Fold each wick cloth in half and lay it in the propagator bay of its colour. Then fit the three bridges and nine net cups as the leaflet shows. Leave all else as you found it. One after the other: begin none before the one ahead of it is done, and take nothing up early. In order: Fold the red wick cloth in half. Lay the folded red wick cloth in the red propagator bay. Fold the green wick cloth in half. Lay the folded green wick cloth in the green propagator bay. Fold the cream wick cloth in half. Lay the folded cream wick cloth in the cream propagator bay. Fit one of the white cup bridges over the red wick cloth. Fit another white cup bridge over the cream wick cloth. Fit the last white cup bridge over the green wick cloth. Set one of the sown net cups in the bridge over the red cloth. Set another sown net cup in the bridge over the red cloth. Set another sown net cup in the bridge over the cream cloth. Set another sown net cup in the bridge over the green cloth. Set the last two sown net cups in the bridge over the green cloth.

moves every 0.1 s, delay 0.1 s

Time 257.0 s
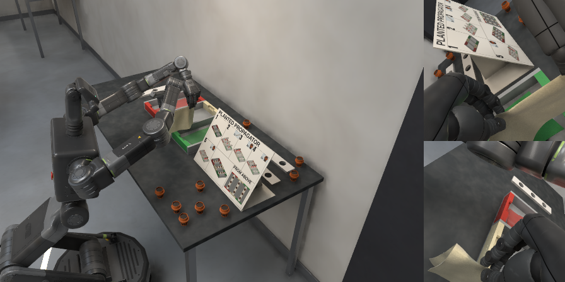C536 R440740640500600500447500585000t515533625i524545624m505547625r490543556l478542551e443707546 L472740659500600500447500585000t517454624i524438625m506445625r490457556l478458551e395722662

hold
hold
hold
hold
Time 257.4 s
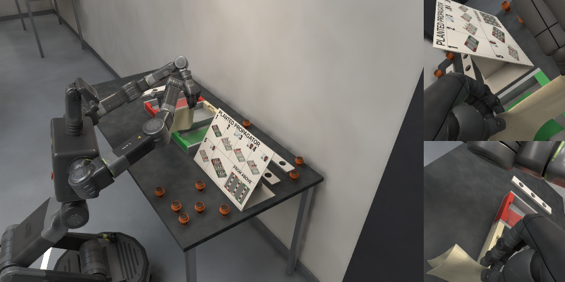C536 R440740640500600500447500585000t515533625i524545624m505547625r490543556l478542551e443707546 L472740659500600500447500585000t517454624i524438625m506445625r490457556l478458551e395722662

hold
hold
hold
hold
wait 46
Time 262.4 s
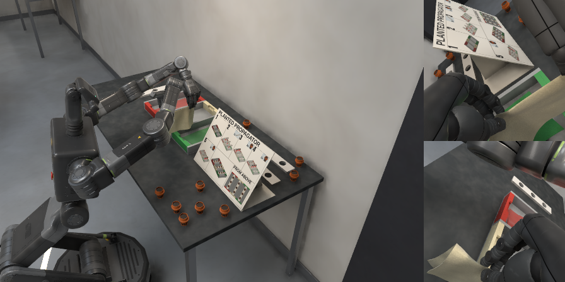C536 R440740640500600500447500585000t515533625i524545624m505547625r490543556l478542551e443707546 L472740659500600500447500585000t517454624i524438625m506445625r490457556l478458551e395722662

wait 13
B501503500
B504510500
R498499500 B507520500
B511530500
